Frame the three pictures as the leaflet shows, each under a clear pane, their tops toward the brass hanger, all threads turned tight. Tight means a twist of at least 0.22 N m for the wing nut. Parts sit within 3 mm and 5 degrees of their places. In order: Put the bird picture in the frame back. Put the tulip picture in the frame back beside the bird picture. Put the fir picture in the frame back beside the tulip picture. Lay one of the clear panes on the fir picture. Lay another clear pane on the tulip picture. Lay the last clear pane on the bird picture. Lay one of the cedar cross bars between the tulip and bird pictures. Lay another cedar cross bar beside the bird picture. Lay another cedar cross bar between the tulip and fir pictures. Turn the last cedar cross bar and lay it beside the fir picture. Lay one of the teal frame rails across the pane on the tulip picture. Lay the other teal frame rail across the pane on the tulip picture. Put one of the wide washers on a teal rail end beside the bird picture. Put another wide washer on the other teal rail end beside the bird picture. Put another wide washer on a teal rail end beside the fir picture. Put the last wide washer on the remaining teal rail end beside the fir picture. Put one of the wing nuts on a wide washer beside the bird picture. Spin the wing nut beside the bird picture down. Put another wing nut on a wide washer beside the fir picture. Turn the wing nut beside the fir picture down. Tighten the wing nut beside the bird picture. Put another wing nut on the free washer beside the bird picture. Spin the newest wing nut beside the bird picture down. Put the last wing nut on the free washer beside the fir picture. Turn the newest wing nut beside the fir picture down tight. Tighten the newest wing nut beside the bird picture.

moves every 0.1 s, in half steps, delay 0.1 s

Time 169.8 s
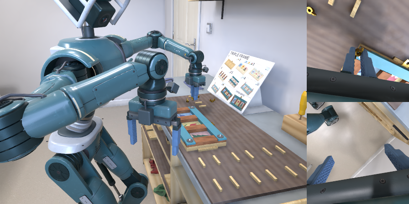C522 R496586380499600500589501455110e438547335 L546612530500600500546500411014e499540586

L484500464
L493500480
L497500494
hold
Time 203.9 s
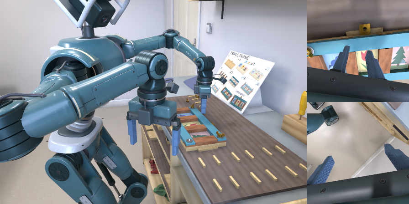C522 R496587380499600500589501455110e438547335 L551612496500600499494499400036e519537561

L489500548501464501500
L490500549501462501500
L492500548500462500500e477494534
L490500546500464500500
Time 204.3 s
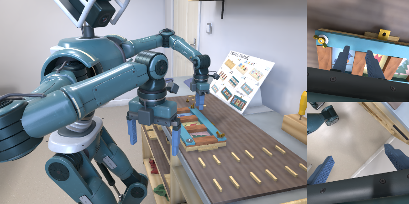C522 R496587380499600500589501455110e438547335 L549612506500600499522500403036e513536570

L490500546500464500500
L490500549501462501500
L490500549501462501500
L490500546500464500500
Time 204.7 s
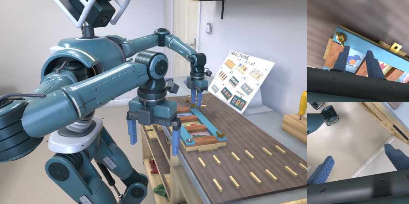C522 R496587380499600500589501455110e438547335 L546612517500600500549500413036e507536578

L492500542500466500500
L492502536500470500500
L496508525500482500500
L498514513500492500500
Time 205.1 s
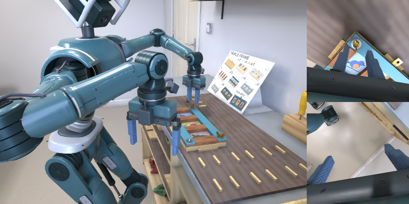C522 R496587380499600500589501455110e438547335 L545612525500600499566499425036e501538584

hold
hold
hold
L500508500501500501500
L500518500
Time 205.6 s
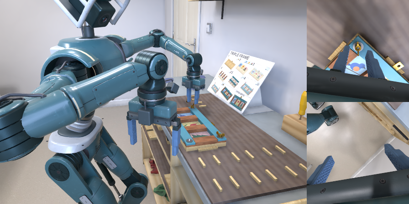C522 R496587380499600500589501455110e438547335 L545614525500600500567500426036e502538584

L500522500
L501522501501498499492
L501520501
L500516500500500500500
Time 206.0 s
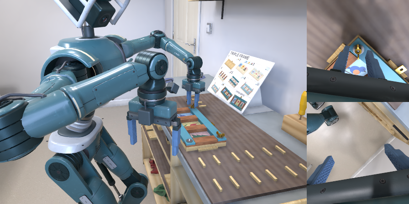C522 R496587380499600500589501455110e438547335 L545618525500600501568501427036e503540583

L500508500
hold
hold
L500500500500500500483
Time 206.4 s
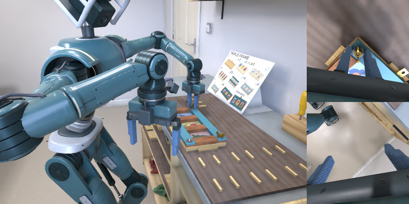C522 R496587380499600500589501455110e438547335 L545620525500600500568501427028e503540583

hold
hold
hold
L500500500500522500500e500496500
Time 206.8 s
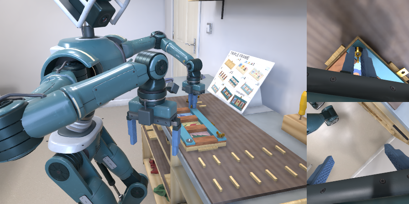C522 R496587380499600500589501455110e438547335 L545620525500600500568501427014e503540583

L500500500500558500496
L500500500500584500500
L500500500500592500500e499498501
L500500500500594500500
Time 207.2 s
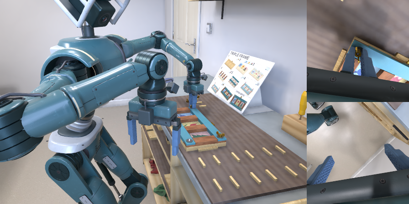C522 R496587380499600500589501455110e438547335 L545620525500600500527500404014e503540583

L500500500500594500500
L500500500500592500500e499496501
L499500501500592500500
L499500501501594501500
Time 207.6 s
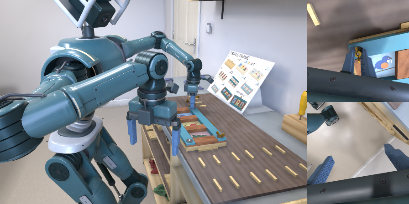C522 R496587380499600500589501455110e438547335 L545620525500600500459500409014e503540583

L500500503501594501500
L501500501500574500500
L501500501500536500505
hold
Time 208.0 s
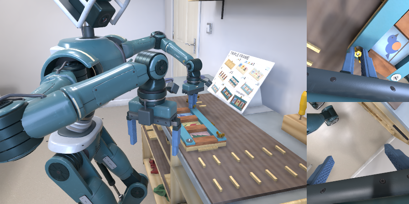C522 R496587380499600500589501455110e438547335 L545620525500600500416500446015e503541583

hold
hold
hold
L499500501500522500500e503492495
L499500501500538500500
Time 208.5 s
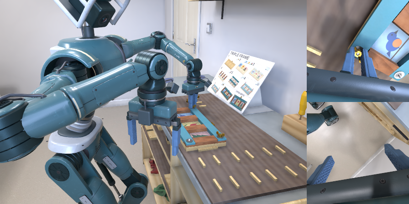C522 R496587380499600500589501455110e438547335 L545620525500600500412500452015e503540583

L499500501500530500500
hold
hold
L500500500500504500517
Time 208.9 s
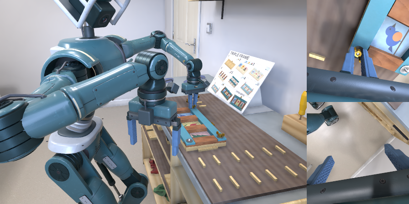C522 R496587380499600500589501455110e438547335 L545620525500600500407500462015e503540583

hold
L500500500
hold
L500500500
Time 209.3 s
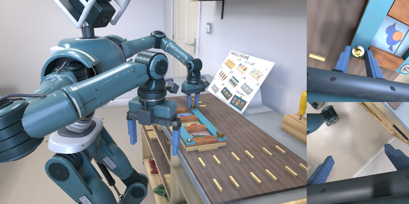C522 R496587380499600500589501455110e438547335 L545620525500600500407500464032e503540583

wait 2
L500486500
L501470501
L502462509500498500500
L504464523501494501494
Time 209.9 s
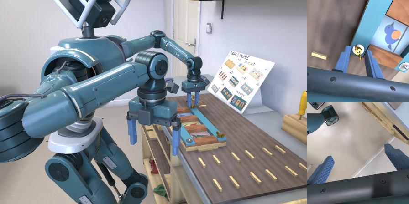C522 R496587380499600500589501455110e438547335 L545616526500600500407500464032e501538584

L514476549500490500500
L523492571500486500500
L528500588500482500500
L529500595500480500500
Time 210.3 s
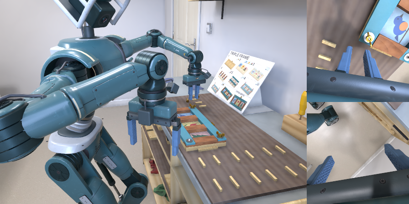C522 R496587380499600500589501455110e438547335 L549612538500600500410500456026e495540589

L530500597501480499500e472504520
L530500597501480499500
L530500597501480499500
L527502596501480501500
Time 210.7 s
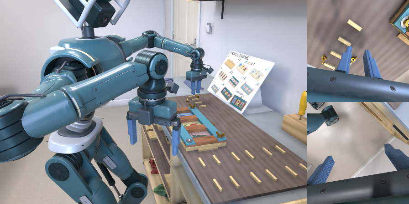C522 R496587380499600500589501455110e438547335 L555611559500600500418500442026e489541593

L529500595500482500500
L529502589501482499500
L523514571501486499500
L516526548501490499500
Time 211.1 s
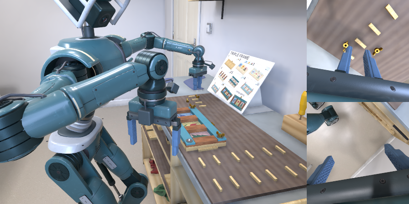C522 R496587380499600500589501455110e438547335 L561612580499600501427500431026e489543593

L509532525
L502530509
L500520500
hold
